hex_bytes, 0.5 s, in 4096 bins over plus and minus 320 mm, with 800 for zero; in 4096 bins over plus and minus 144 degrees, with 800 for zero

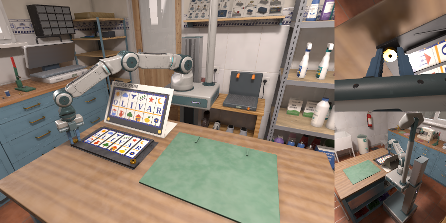R -477 502 756, 0 100 0, 74 0 67, 23. Base. Camera 531, -1 43 90, 100 3 0

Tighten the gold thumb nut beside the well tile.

8028018027FE803B3FFFF800800800
